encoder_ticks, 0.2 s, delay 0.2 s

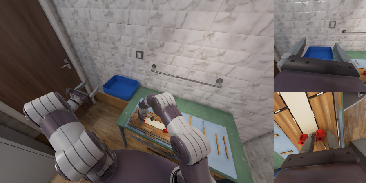R joints -32 41 30 78 0 32 -37, 430 47 72, 0 0 -100, -93 36 0, 45. L joints 60 -4 60 90 -70 -82 -160, 443 431 400, 98 -16 7, -14 -97 -21, 94. Torso joints 765. Base. Camera 22 18 824, 70 14 -70, 19 -98 0
1679,2515,2384,2932,2048,2410,1631,45,2727,1997,2726,3076,1252,1119,230,94,765,0,0,2048

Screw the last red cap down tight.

1678,2514,2385,2933,2043,2411,1068,45,2727,1997,2726,3076,1252,1119,230,94,765,0,0,2048
